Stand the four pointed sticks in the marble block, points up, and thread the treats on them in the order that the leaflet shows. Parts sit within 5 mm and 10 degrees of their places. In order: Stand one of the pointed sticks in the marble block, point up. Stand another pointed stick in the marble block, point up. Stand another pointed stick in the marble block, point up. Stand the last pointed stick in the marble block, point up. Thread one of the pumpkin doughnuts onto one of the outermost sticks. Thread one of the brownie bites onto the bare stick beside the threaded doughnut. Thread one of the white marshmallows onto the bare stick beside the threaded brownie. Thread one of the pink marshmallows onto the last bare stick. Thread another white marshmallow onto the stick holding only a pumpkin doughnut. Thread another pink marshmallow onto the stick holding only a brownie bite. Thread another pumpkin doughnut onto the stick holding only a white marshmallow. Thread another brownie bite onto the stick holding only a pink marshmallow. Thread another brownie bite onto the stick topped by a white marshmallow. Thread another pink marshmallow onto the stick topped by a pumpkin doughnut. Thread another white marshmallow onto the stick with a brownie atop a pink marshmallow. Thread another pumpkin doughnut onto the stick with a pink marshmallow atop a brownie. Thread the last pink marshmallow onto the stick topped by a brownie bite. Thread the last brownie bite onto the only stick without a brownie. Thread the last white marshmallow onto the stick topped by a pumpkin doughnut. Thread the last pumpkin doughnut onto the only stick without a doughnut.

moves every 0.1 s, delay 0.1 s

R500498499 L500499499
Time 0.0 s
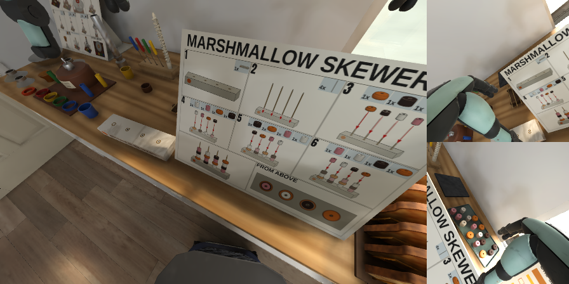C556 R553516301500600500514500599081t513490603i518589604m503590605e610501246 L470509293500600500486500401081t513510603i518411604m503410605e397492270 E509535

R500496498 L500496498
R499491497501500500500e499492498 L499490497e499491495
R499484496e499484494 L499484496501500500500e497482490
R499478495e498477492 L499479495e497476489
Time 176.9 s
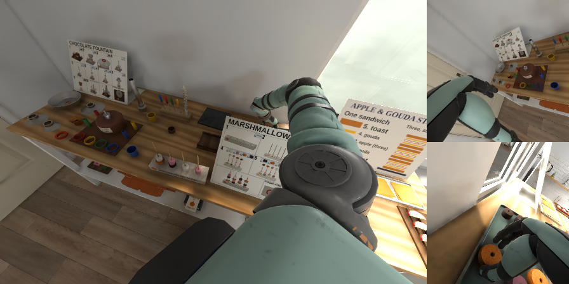C551 R588646404508597524595500470039t513513605i518564605m503564605e566554344 L411522282500600500563500422081t513510603i518411604m503410605e391497200 E461547

Rt500504500i500495500m500495500
Rt500500499i500501500
Rt500499500m500496501
Rt500501500i500499500m500501500
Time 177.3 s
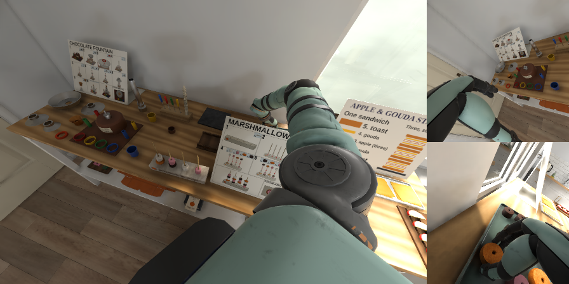C551 R588647404508597525595500470035t513514605i518562605m503560605e566555345 L411522282500600500563500422081t513510603i518411604m503410605e391497200 E461547

Rt500506500i499496500m500499500
R499498500t501510498i499493499m500498499
R499488500t501512498i499492499m500496500
R497476500m500496499
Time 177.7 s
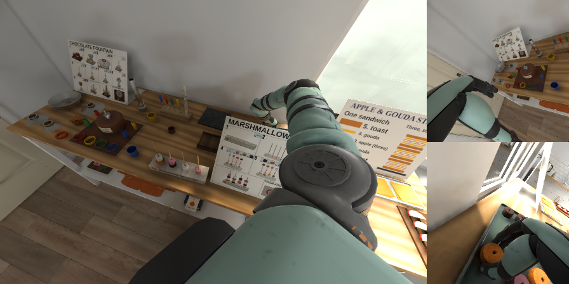C551 R588646404508597524595500470032t513516604i517561605m503560605e566555345 L411522282500600500563500422081t513510603i518411604m503410605e391496200 E461547

R485473503i500492498m500495499
R472476508t500511498i500492498
R459485513500499500500
R452493516
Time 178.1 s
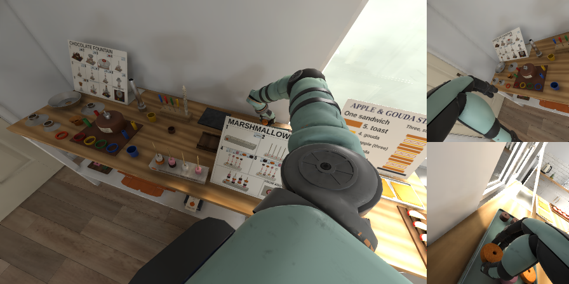C551 R579636407507597525596500470029t513517604i518559605m503558605e564548345 L411521282500600500563500422081t513510603i518411604m503410605e391497200 E461547

R450497517500499500500
R449496516500499500500
R449494512501497500500
R449493507501495500500
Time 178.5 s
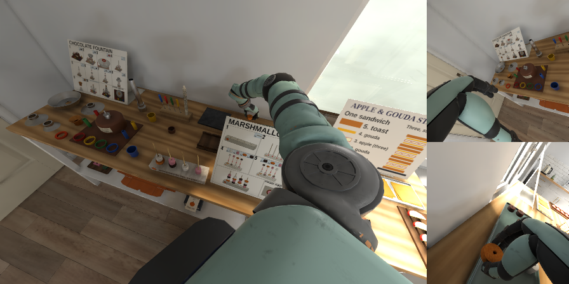C551 R557635414507597524596500472028t512518604i518559605m503558605e549554348 L412522282500600500563500422081t513510603i518411604m503410605e392496200 E461547

R449491501501493500500
R449489495501491500500
R450487488501489500500
R453485482501486501500
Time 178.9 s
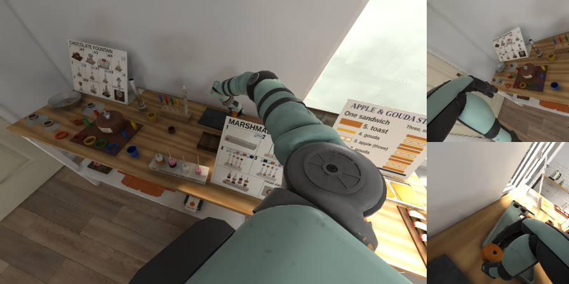C551 R534632414504596526599500484028t512518604i518559605m503558605e537553349 L412522282500600500563500422081t513510603i518411604m503410605e392496200 E461547

R456484475501484501500
R460483470500484501500
R461482468500483500500
R462482467500483500500e492475496
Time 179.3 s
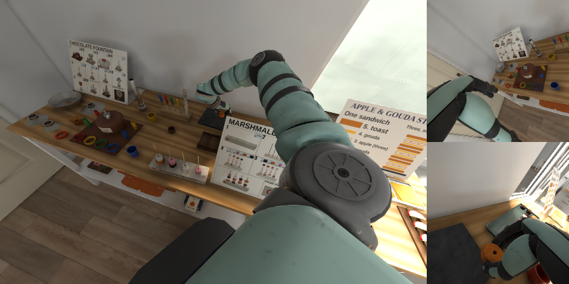C551 R515625404497596528600501508027t512518604i518559605m503558605e536541348 L412522282500600500563500422081t513510603i518411604m503410605e392496200 E461547

R462482467500483501500e491476495
R462482467500483501500
R464482465500483500500
R467483464500482500500
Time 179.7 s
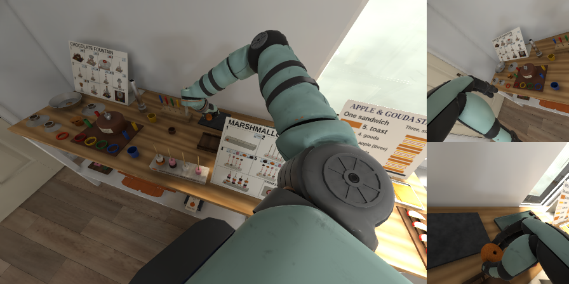C551 R497619390489596527594501534027t512518604i518559605m503558605e532530347 L411522283500600500563500422081t513510603i518411604m503410605e392497200 E461547

R471484462501482501500
R476484459501482501500
R482485455500482500500
R488486453500482500500
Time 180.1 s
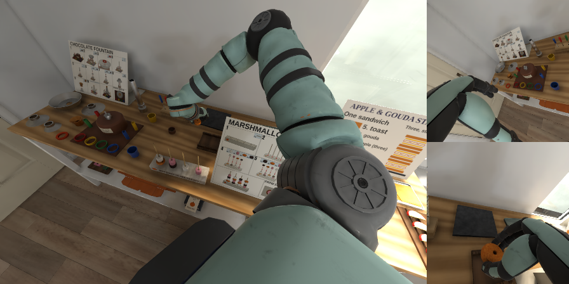C551 R485612372481595525581501559027t512518604i518559605m503558605e529522344 L411522283500600500563500422081t513510603i518411604m503410605e392497200 E461547

R493488451500482500500
R497489449500482500500
R500489449500482501500
R501489450500483501500
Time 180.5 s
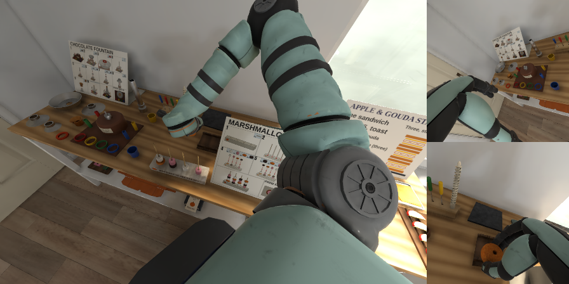C551 R482607351475595520561500579027t512518604i518558605m503558605e527514341 L411522283500600500563500422081t513510603i518411604m503410605e392497200 E461547

R501491458500486500500
R501493469500490500500
R501496483499494500500
hold
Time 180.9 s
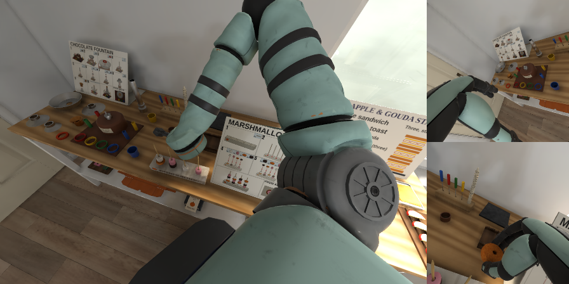C551 R482604334470594515545500589027t512518604i518558605m503558605e523510338 L411522283500600500563500422081t513510603i518411604m503410605e392497201 E461547

R501499499
hold
hold
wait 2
R501500500
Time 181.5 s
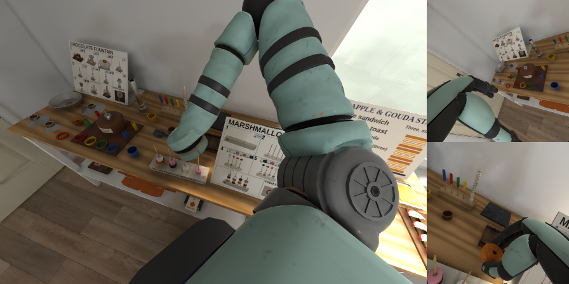C551 R482604334471595514544501590027t512518604i518558605m503558605e523510338 L411522283500600500563500422081t513510603i518411604m503410605e392497200 E461547

hold
hold
R501498499
hold
R497499496
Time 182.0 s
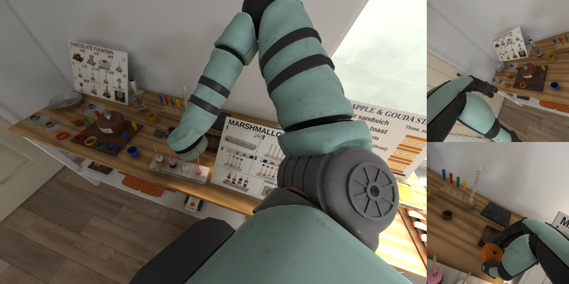C551 R482604334471595514544501590027t512518604i518558605m503558605e523510338 L411522283500600500563500422081t513510603i518411604m503410605e392497200 E461547

R489500491
R485501489
R487502490
R492504493
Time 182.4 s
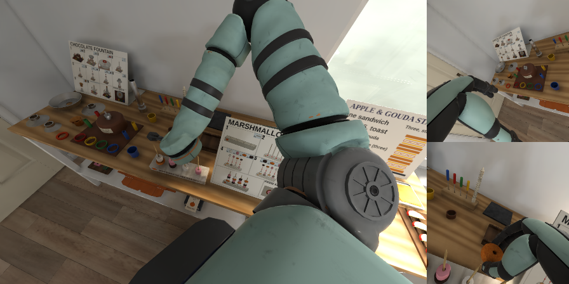C551 R478604331471595514544501590027t512518604i518558605m503558605e517511337 L411522283500600500563500422081t513510603i518411604m503410605e391497200 E461547

R498505496
R501505499
R501506500
R501511500
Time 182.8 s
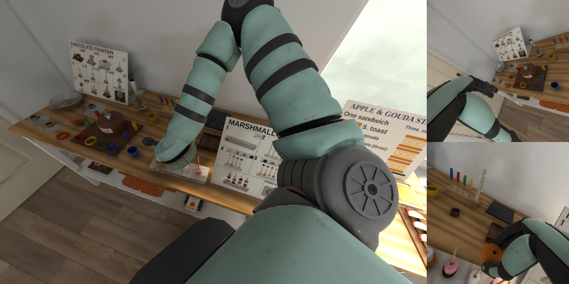C551 R476607329471595514544501590027t512518604i518558605m503558605e514513336 L411522283500600500563500422081t513510603i518411604m503410605e392497200 E461547

R501518499
R501526500
R501534500
R501536500
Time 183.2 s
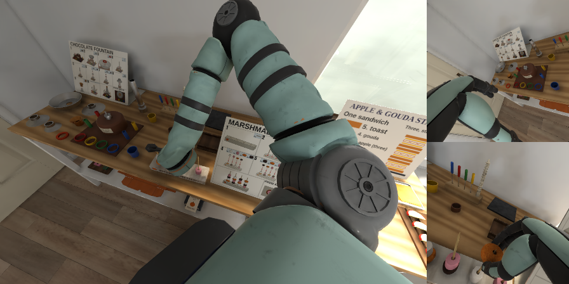C551 R476615330471595514544501590027t512518604i518558605m503558605e510520337 L411522283500600500563500422081t513510603i518411604m503410605e392497200 E461547

R502533500
R502527500
R502518500
R501510499
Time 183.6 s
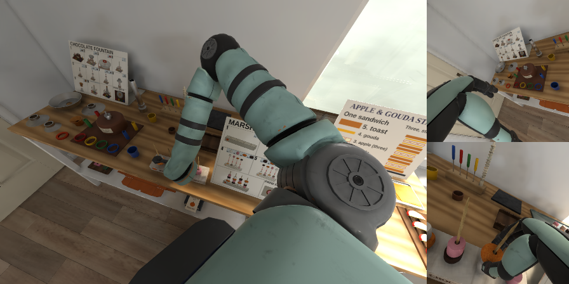C551 R476631330471595514544501590027t512518604i518558605m503558605e504533338 L411522283500600500563500422081t513510603i518411604m503410605e392497200 E461547

hold
hold
hold
hold
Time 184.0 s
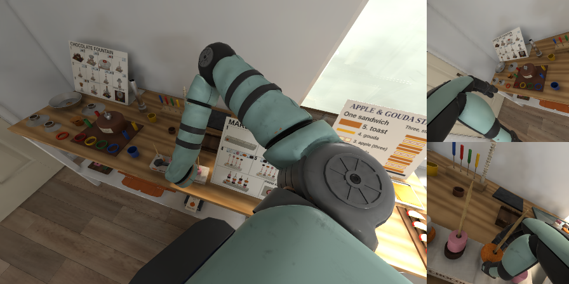C551 R476633330471595514544501590027t512518604i518558605m503558605e503535338 L411522283500600500563500422081t513510603i518411604m503410605e392497200 E461547

hold
hold
hold
R501499500t501507499i500494499
R501500500t500502500i500498500m500499500
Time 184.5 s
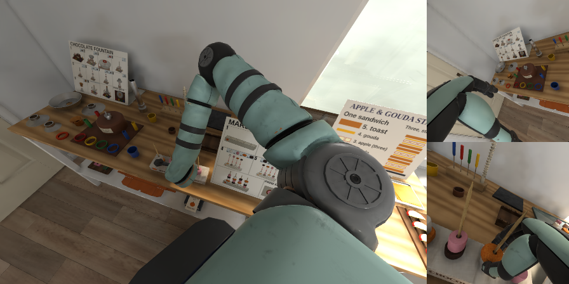C551 R476633330471595514544501590027t512518604i518558605m503558605e503535338 L411522283500600500563500422081t513510603i518411604m503410605e392497200 E461547

Rt500499500i500501500m500501500
R501498499t500499500i500502500m500502500
R501490499t500499500i500502500m500502500
R502480499t500498500i500502500m500503500
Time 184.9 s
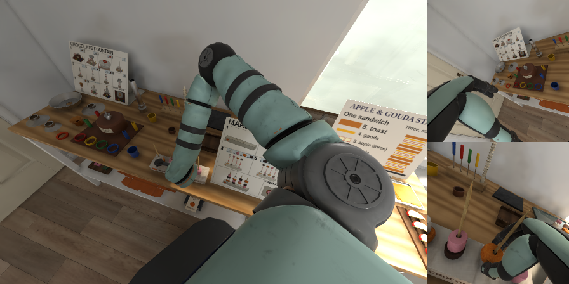C551 R476634330471595514544501590031t512516604i518560605m503559605e503536338 L411522283500600500563500422081t513510603i518411604m503410605e392497200 E461547

R502467499t500494500i500506500m500507500
R502456499t500493500i500507500m500508500
R502450499t501496500
R503448502501502499500
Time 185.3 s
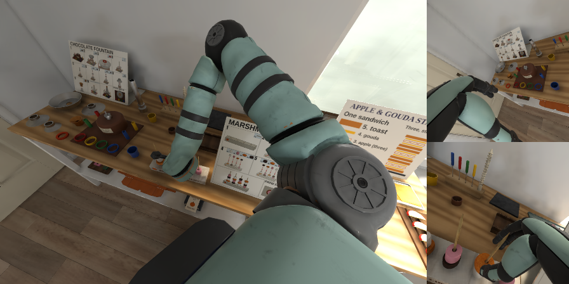C551 R477620330470594514544501590041t512512604i518565605m503565605e508524338 L411522283500600500563500422081t513510603i518411604m503410605e392497200 E461547

R507453515501507499500
R511460528500512500500i500501500
R514467537499516500500
R517473541500518500500
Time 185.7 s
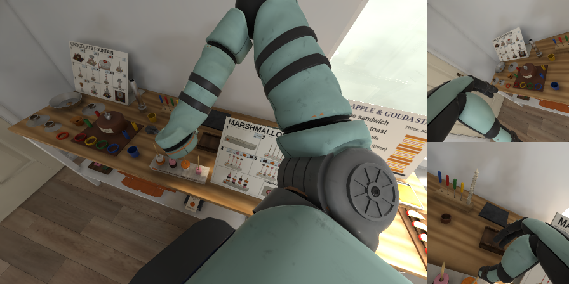C551 R479600336472594517553500585045t513510604i518568605m503568605e522508337 L411522283500600500563500422081t513510603i518411604m503410605e392497201 E461547

R519478541500519500500
R522483539500519499500
R524490536501519499500
R528497534501519500500
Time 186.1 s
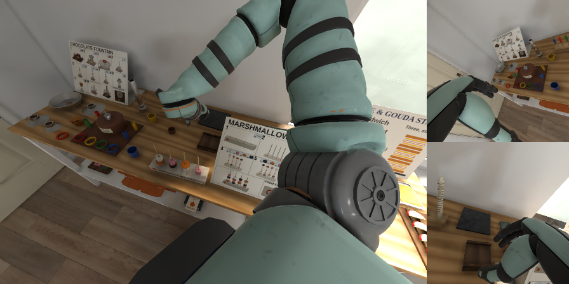C551 R487591354478595523574501567046t513510604i518569605m503568605e536504337 L411522283500600500563500422081t513510603i518411604m503410605e391497200 E461547

R532506531501518500500e521517509
R535513529501518499500e520522511
R538518528500519499500
R539521527501519500500e518523509
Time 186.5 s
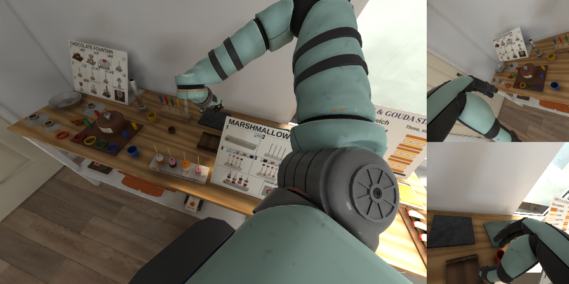C551 R501593369486595528590501544046t513510604i518569605m503568605e546510340 L411522282500600500563500422081t513510603i518411604m503410605e392497200 E461547

R539523525501518500500e518523508
R540523524500518499500e513522507
R539522525500518500500e509520506
R539522525501518500500e508519505
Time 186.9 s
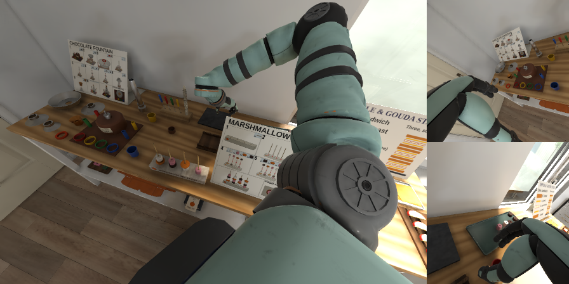C551 R518603381494595530599501516046t513510604i518569605m503568605e553519343 L412522282500600500563500422081t513510603i518411604m503410605e392497200 E461547

R539522525501518500500e508525506
R539522524500518500500e507524505
R540521522500518500500e504523505
R541519518501518500500
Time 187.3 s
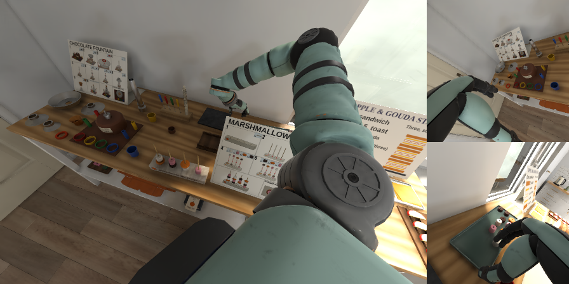C551 R536614392503595530599501488046t513510604i518569605m503568605e557529345 L412522282500600500563500422081t513510603i518411604m503410605e392497200 E461547

R543518513501518500500
R544516508501518500500
R545514503500518499500
R547513499500518499500
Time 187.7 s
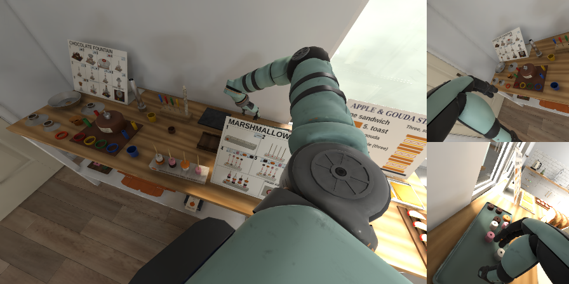C551 R555623399511595528592501461046t513510604i518569605m503568605e560537346 L412522282500600500563500422081t513510603i518411604m503410605e392496200 E461547

R548511494501518500500
R548510489501518500500
R549509485500518500500
R549507484500518500500
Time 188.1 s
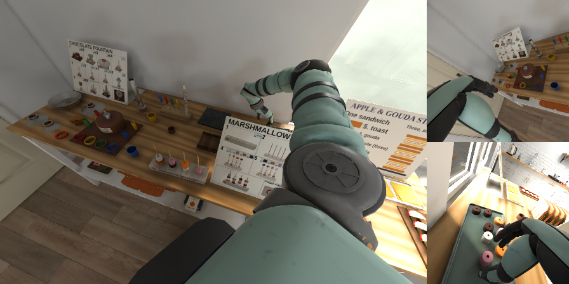C551 R577629397519595524577500437046t513510604i518569605m503568605e565543345 L412522282500600500563500422081t513510603i518411604m503410605e391496200 E461547

R549507484500517500500
R546509484500516500500
R532516489500511499500
R515522494500506499500
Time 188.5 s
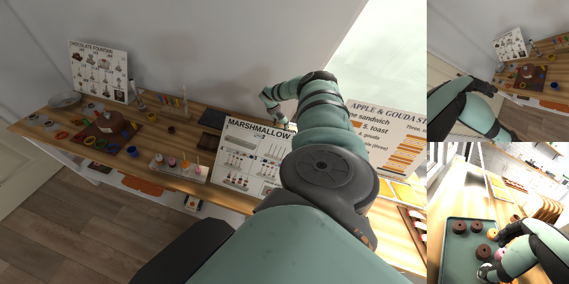C551 R598633391525595517558500419046t513510604i518569605m503568605e572549342 L411522282500600500563500422081t513510603i518411604m503410605e391497200 E461547

R505515497
hold
R499498498
hold
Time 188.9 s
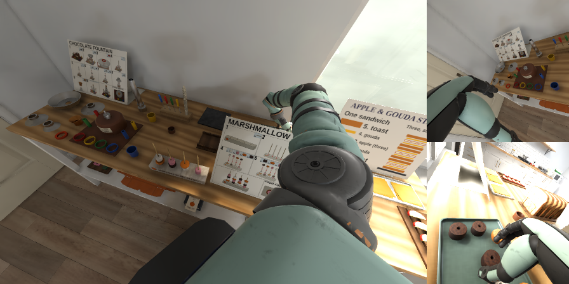C551 R603640389526595516553499416046t513510604i518569605m503568605e570557342 L411522282500600500563500422081t513510603i518411604m503410605e391497200 E461547

R500499498t500503500i500497500m500498500
R500503496t500505500i500495500m500495500
R499508493501499501500t500505500i500495500
R499510493t500505500i500495500m500495500
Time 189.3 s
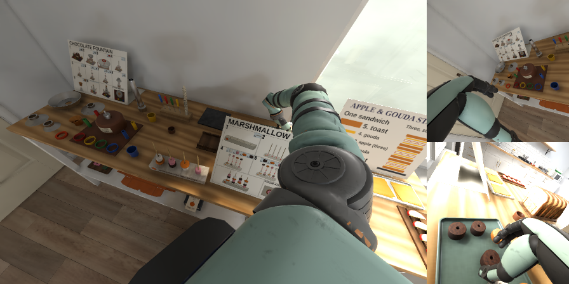C551 R603641389526595516554499416042t513512604i518566605m503566605e571557343 L411522282500600500563500422081t513510603i518411604m503410605e391497200 E461547

R500509495t500504500i500495500m500496500
R500506497t500504500i500495500m500495500
R500503498t500504500i500495500m500496500
Rt500504500i500495500m500496500
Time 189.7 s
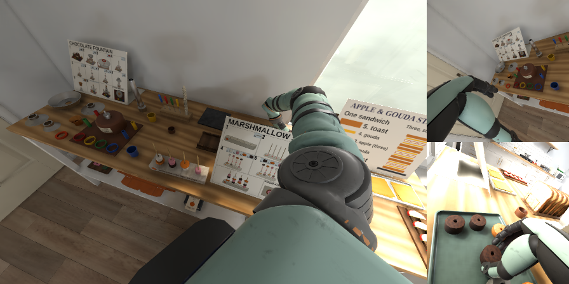C551 R602646387525595517554501416031t513517604i518560605m503561605e571559342 L411522282500600500563500422081t513510603i518411604m503410605e391497200 E461547

Rt500499500i500501500m500496500
Ri500501500m500496500
R500496498t500502500i500498500m500501500
R500486498t500508499i500495499m500500499
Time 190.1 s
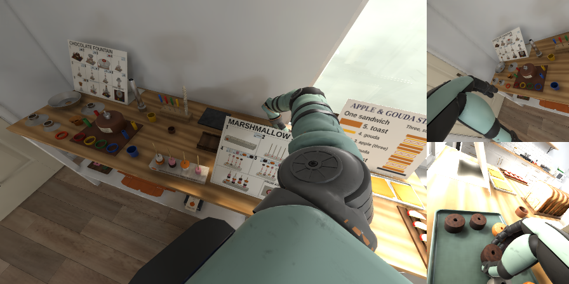C551 R602646387525595517554501416028t513517605i518559605m503556605e571559342 L411522282500600500563500422081t513510603i518411604m503410605e391497200 E461547

R497475499t500512497i500492498m500499499
R482474501t500512497i499492498m500497499
R466478503
R454487505t501509498m501496499
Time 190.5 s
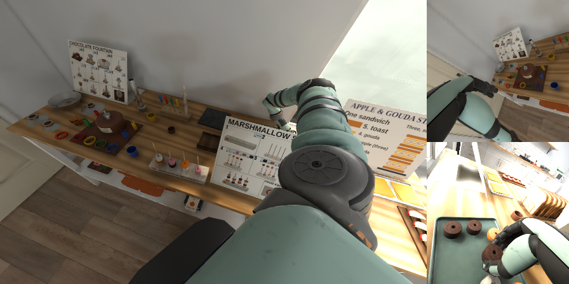C551 R599638387525595517555501416024t513521604i518557605m503557605e572552342 L411522282500600500563500422081t513510603i518411604m503410605e391497200 E461547

R447495507
R445498508499499500500
R445497507
R446497506500499500500
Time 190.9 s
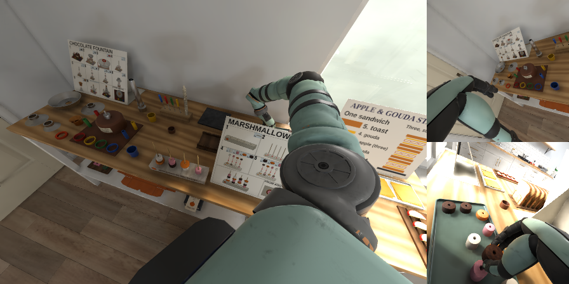C551 R577636391525595517555500417022t513521604i517556605m504556605e563550346 L411522282500600500563500422081t513510603i518411604m503410605e391497200 E461547

R446497506
R445497505501499500500
R445496503500498500500
R446493501500497500500
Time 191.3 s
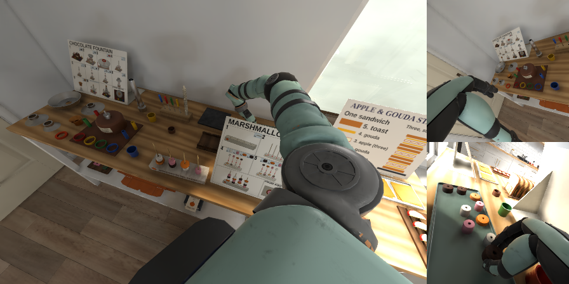C551 R553635394525595517556500417022t513522604i517556605m504556605e548554348 L412522282500600500563500422081t513510603i518411604m503410605e391496200 E461547

R446490498501495500500
R448486493501493501500
R449482489500491501500
R451479485500489500500
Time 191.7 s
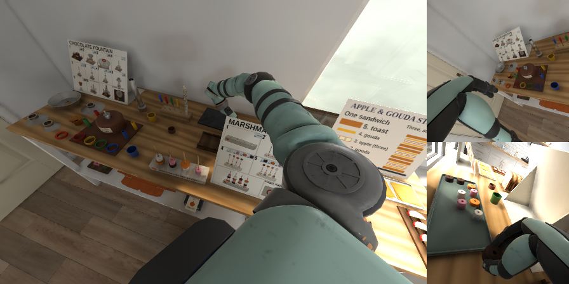C551 R530631393524595520562501422021t513522604i517556605m504556605e534553348 L412522282500600500563500422081t513510603i518411604m503410605e392496200 E461547

R454476482500488500500
R456474478500487500500
R459472475500486500500
R461470474500485500500
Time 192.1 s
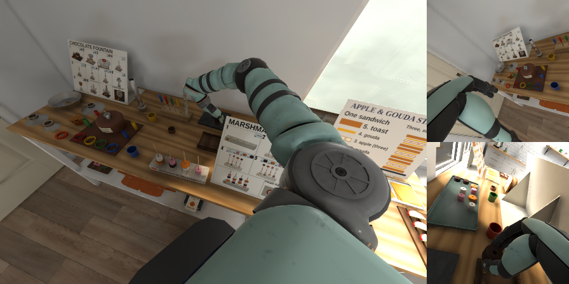C551 R508622386520595524576501435021t513522604i517556605m504556605e526544347 L412522282500600500563500422081t513510603i518411604m503410605e392496200 E461547

R463470472500485500500
R468471467500484500500
R473473461500484499500
R483478455500484499500
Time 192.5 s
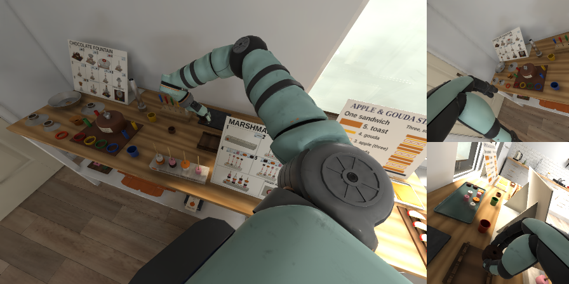C551 R492609374513595529589501455021t513522604i517556605m504556605e521532345 L412522282500600500563500422081t513510603i518411604m503410605e392496200 E461547

R495483449499485500500
R507490447499488500500
R516496447499490500500
R521499448499491500500
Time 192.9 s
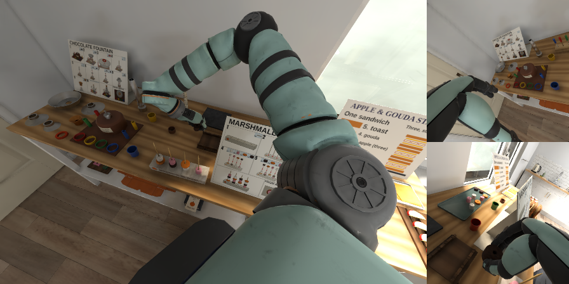C551 R488602353507594532597501476021t513522604i517556605m504556605e522522343 L412522282500600500563500422081t513510603i518411604m503410605e392496200 E461547

R522500451499492499500
R519500459499494499500
R514500468499496499500
R508500482
